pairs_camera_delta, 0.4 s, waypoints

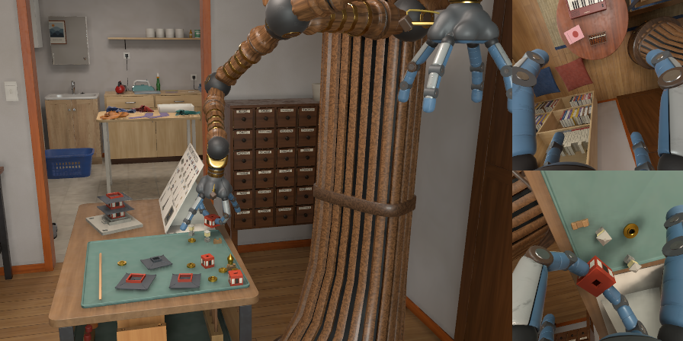R -165 184 1884, -11 94 33, -72 -31 62, 37, tips 0 -31 162, 133 0 168, 0 25 161, -135 0 166. L 392 -141 1003, -1 97 25, -72 -18 67, 195, tips 0 110 179, 110 0 179, 0 -110 179, -110 0 179. Base. Camera 721, 1 -97 -25

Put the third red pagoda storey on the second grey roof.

R: position x=+0 y=-5 z=-2 rotation rx=+0.5 ry=+0.1 rz=-0.4 grip=-15 thumb thumb_x=+0 thumb_y=+9 thumb_z=-6 index index_x=-12 index_y=+0 index_z=+7 middle middle_x=+0 middle_y=-11 middle_z=-6 ring ring_x=+13 ring_y=+0 ring_z=+8 | L: position x=+0 y=+0 z=+0 rotation rx=+0.0 ry=+0.0 rz=-0.1 | base forward=+0 left=+0 turn_left=+0.0
